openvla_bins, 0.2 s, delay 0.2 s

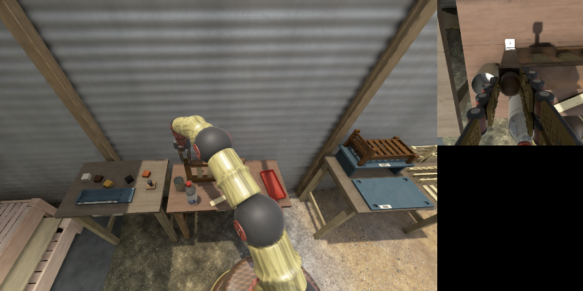R -199 85 1074, -1 68 74, 100 -4 4, 27. Camera 1082, 0 -68 -73

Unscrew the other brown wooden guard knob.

128 128 128 128 127 126 71
